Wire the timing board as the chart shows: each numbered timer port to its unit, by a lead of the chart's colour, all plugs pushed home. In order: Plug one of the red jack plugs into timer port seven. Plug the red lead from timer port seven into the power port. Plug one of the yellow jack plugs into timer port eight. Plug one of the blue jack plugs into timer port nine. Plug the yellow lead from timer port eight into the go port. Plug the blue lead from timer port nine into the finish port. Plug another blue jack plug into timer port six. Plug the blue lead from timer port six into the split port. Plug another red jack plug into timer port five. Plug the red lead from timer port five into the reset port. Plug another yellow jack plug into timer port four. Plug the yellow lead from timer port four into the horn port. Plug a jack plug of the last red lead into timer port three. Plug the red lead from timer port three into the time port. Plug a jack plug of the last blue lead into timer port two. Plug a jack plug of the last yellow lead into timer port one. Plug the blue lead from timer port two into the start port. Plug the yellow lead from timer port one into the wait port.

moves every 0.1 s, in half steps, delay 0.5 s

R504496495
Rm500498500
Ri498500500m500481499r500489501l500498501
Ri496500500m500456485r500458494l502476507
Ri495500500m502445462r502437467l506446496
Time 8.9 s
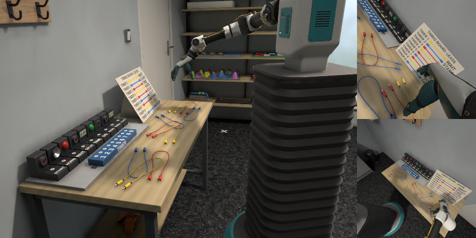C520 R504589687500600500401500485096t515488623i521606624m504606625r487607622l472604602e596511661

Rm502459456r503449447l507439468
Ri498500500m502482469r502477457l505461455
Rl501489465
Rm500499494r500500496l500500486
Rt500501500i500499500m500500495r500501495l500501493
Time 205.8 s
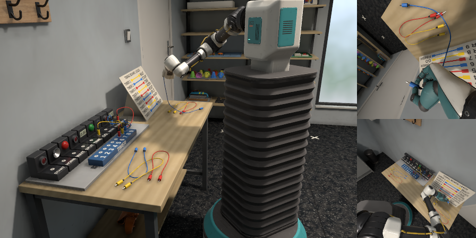C520 R483576698487482598491598517001t518533607i519554609m507545563r489543556l478542551e550537684

B510508515
B521515530
R496492488500500500500 B531524544
B535528549
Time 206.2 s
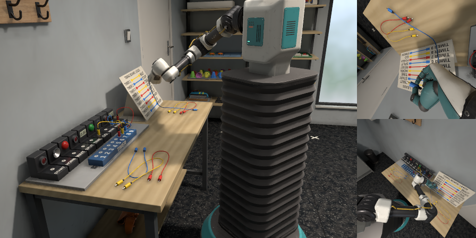C520 R462575661475481595489598517001t518533607i519554609m507545563r489543556l478542551e532538659

B532525543
B523518530
B510508514
hold
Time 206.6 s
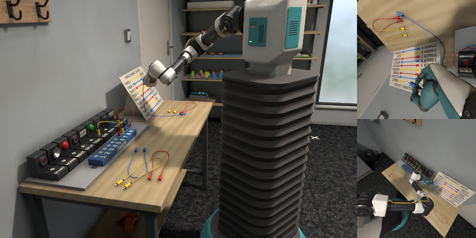C520 R455576650469482593488598514001t518533607i519554609m507545563r489543556l478542551e523537648

hold
hold
hold
hold
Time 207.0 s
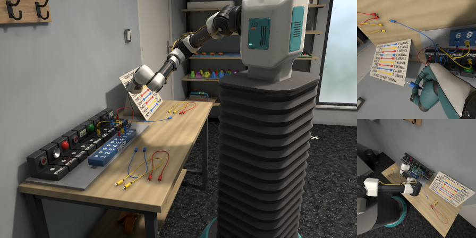C520 R438575608457481588486598514001t518533607i519554609m507545563r489543556l478542551e507536621

hold
hold
hold
R505504494497500502500
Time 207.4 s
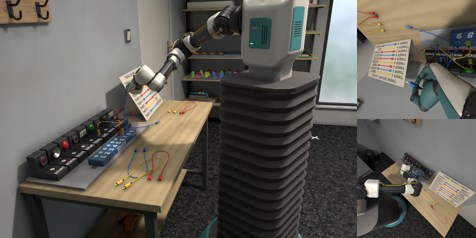C520 R439576614457482589486598513001t518533607i519554609m507545563r489543556l478542551e507536622

R511510481492500506500
R520520470486500511500
R527530459482500516500
R532540450477500520500
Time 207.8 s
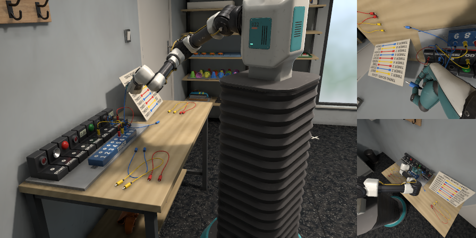C520 R439575611457482588486598513001t518533607i519554609m507545563r489543556l478542551e507537621

R537546444474500522500
R539548440473500524500
R538548441473498524500
R539548442471498525500
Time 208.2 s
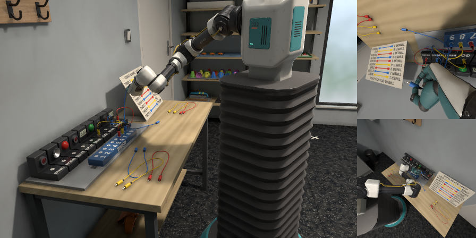C520 R442579608458486590480598506001t518533607i519554609m507545563r489543556l478542551e513548619

R539548442470500523500
R541550441471500522500
R539548442473500524500
R536548445473500524500
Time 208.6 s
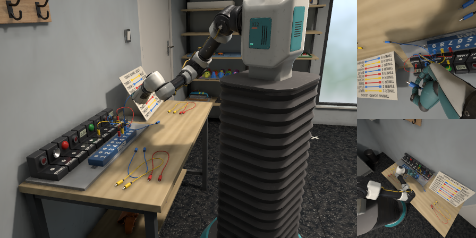C520 R450590596460498592464592487001t518533607i519554609m507545563r489543556l478542551e528565610

R530544447471500522500
R511536451471498522500
R488526459471498525500
R458514469471500525500
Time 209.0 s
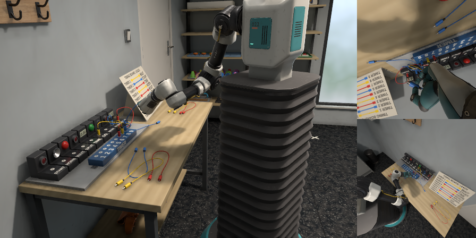C520 R457600585459509591451582470001t518533607i519554609m507545563r489543556l478542551e540574603

R433502476470500523500
R417494481470500523500
R413492481471500522500
R411490483473498524500
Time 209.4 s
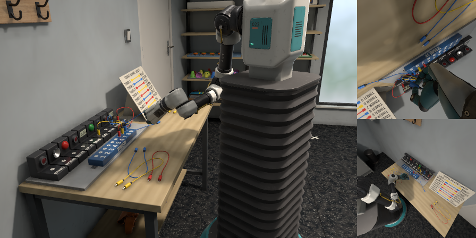C520 R462611573456522587437561452001t518533607i519554609m507545563r489543556l478542551e554580593

R411490483471498525500
R415492485473500524500
R423498486475500519500
R440506488479498516500
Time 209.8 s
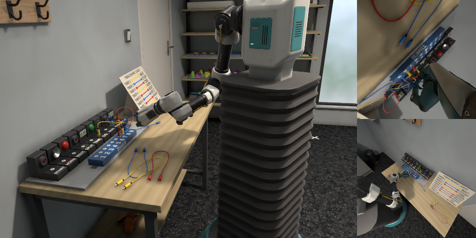C520 R450612568452531582428540443001t518533607i519554609m507545563r489543556l478542551e546579594

R457512490485498514500
R476514495
R490512497497500502500
R499506498
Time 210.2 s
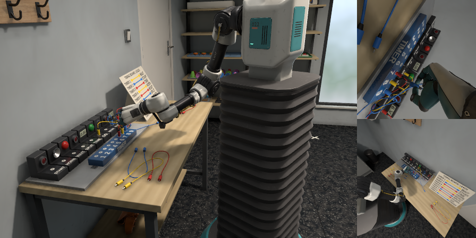C520 R430612565446539575424515437001t518533607i519554609m507545563r489543556l478542551e534577594

hold
hold
R502508496
R501520494
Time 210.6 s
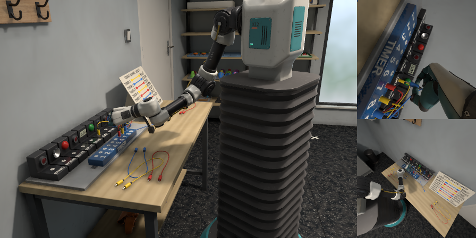C520 R419615563442542570423501436001t518533607i519554609m507545563r489543556l478542551e528577590

R500532493
R500536493502500499500
R499528496
R500516497
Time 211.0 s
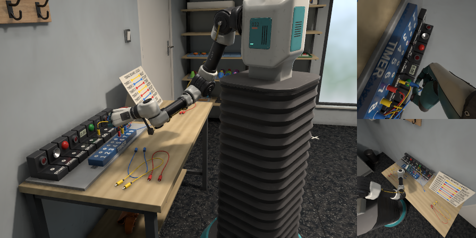C520 R419616562442542570423500436001t518533607i519554609m507545563r489543556l478542551e528577589

R502506499
hold
hold
hold
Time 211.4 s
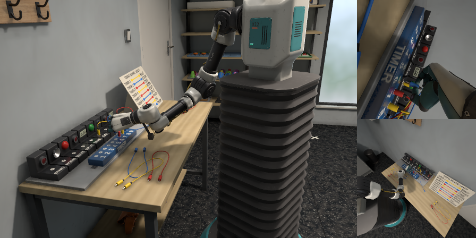C520 R419622561443542570423501436001t518533607i519554609m507545563r489543556l478542551e528579586

R503498500
R501502502
R501504502
R502504499
R500504497
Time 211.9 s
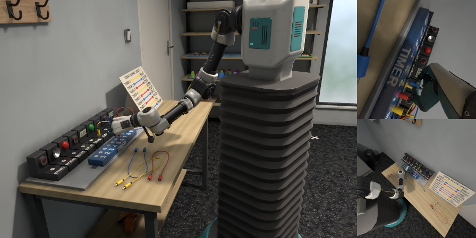C520 R419625561443542570423501436001t518533607i519554609m507545563r489543556l478542551e528579585

R502504499
hold
R502502499
hold
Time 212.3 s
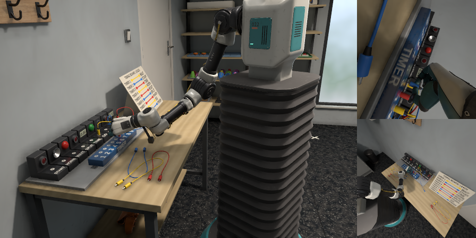C520 R419626562443542570423501436001t518533607i519554609m507545563r489543556l478542551e528579584

hold
Rt502518489i505480485
Rt501514492i504482488
R503500498t501512493i503484490
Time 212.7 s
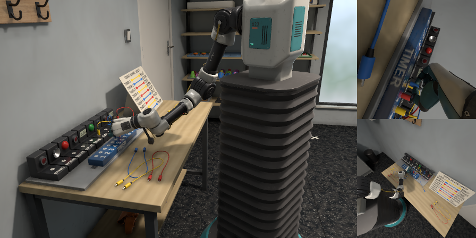C520 R419627561442542570423501436001t518534607i519554609m507545563r489543556l478542551e528579584

Rt501510494i503486491
R505500496t501509495i503487492
R505502496t500508495i502488492
R505502496t501507496i503488493
R505502496
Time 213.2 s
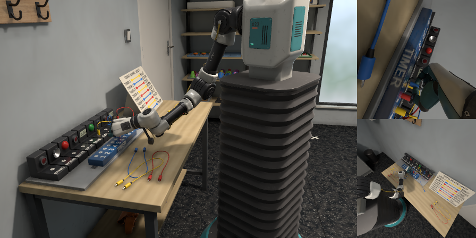C520 R419627561442542570423501436001t518533607i519554610m507545563r489543556l478542551e528579584

R503502498i502489493
Rt501506496
hold
hold
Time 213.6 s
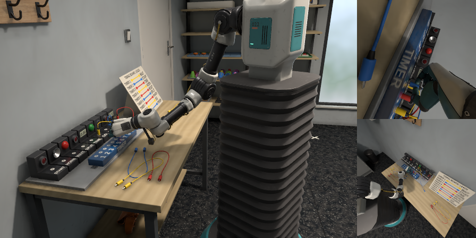C520 R419627561442542570423501436001t517533607i518554610m507545563r489543556l478542551e528579583

Ri497488492
Rt501508496i497486491l501499500
R507506502t503515491i500480485m500500501r500500501l501499501
R507508502t505522486i506476480
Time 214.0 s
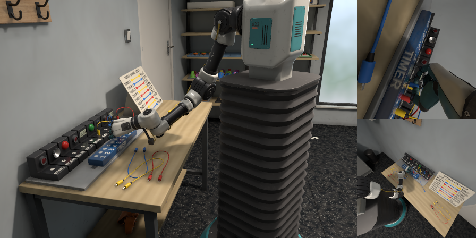C520 R419627560442542570423501436002t518533607i524555611m507545563r489543556l478542551e528579583

R509516505i506476480
R509520505m500500499r500500499l500500499
R510524507
R510526507500500497500
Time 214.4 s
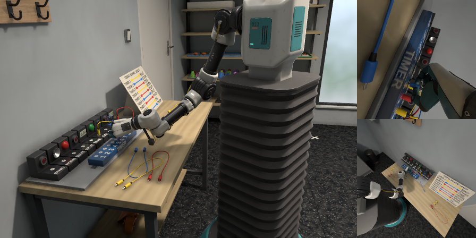C520 R420628561442542570423501436001t517533607i519555610m507545563r489543556l478542551e528579583

R510526507t503521486r500501499
R510518507
hold
hold
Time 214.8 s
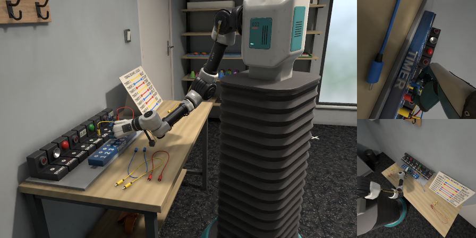C520 R420629561442541570423500436001t517534607i518555610m507545563r490543557l478541552e528579583

R509512505502500499500
R507508502500500500500
R503502500500500500500
R502498499t503517491i505480486
R502498499t501506497i502492496
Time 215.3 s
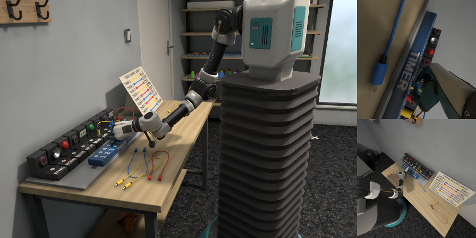C520 R420630561441542570423500436001t516534607i518555610m507545563r490543556l478541551e528580583

Rt500499500i500501500
Rt500497500i500503500
Rt500495500i499505500
Rt500490501i498512498m500499505r500498503l500500503
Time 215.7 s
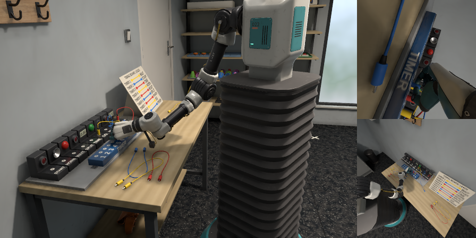C520 R420630561441542569423499436001t516534607i518555610m507545563r490543556l478541551e528580583

Rt500495500i498511497m500498507r500499503l500499503
Rt501500499i499506498m500498507r500498506l501498506
R502494496i500500499m500500506r500499504l501499504
R504488495i500498500m500501504l500500503
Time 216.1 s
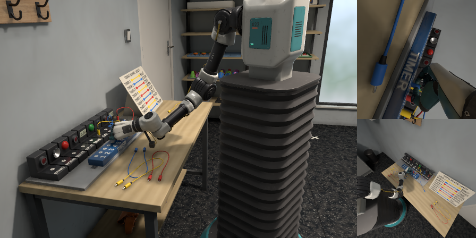C520 R420630561441542569423500436004t516532607i518558611m507545563r490543556l478541551e528580583

R507480492i500498500m499501503r500500502l500500502
R513468487r500500502
R517456482m500500501r500500502
R514456482r500500502l501500501
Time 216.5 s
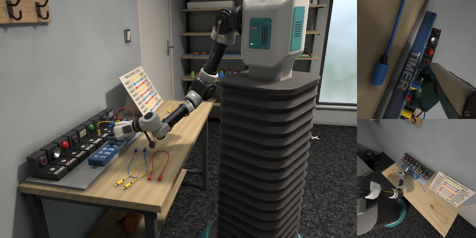C520 R420631561441542570423500436013t517527607i517568608m507542570r490541561l478540556e528580583

R510464487
R507478492
Rr500499501
hold
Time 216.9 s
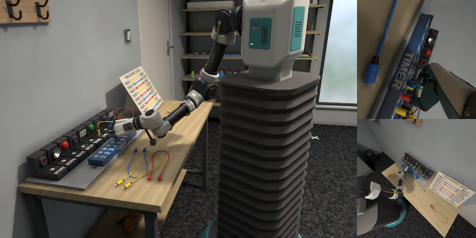C520 R422624558441542569424500436011t517528606i517566608m506543574r490541564l478539558e531580584

hold
R500488497
R500478497
R500464497
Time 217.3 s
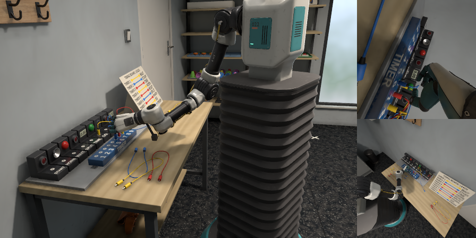C520 R424620556441542569424500436011t517528606i517566608m506543574r490541565l479539559e532580585

R502454496
R501448494
R501450494
R499458496
R499472496501500502500
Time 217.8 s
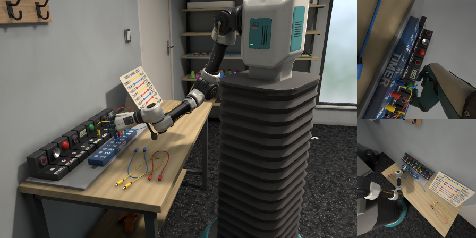C520 R423618556441542569423500436011t517528606i517566608m506543574r490540566l479539559e532580585

hold
hold
R502496499
hold
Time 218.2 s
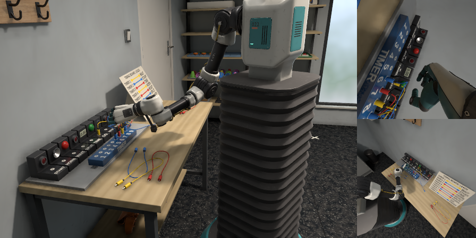C520 R423607556441542569424500435011t517528606i517566608m506543574r490540566l479539559e530578588

R502496499
R502496499
Re495510506
R502496499e491520512
R502498499e488526514
Re487526515
